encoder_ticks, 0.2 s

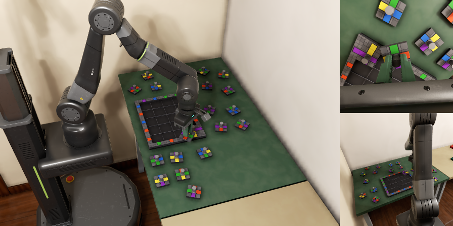R joints 19 31 93 4 54 31, 472 -199 91, 5 4 -100, -79 -61 -6, 14. Torso joints 389. Base. Camera 143 -1078 1079, 20 70 -69, 96 -28 0
2265,2402,3109,2089,2660,2402,14,389,0,0,2048

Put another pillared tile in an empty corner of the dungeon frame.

2252,2339,3209,2104,2624,2616,9,389,0,0,2048
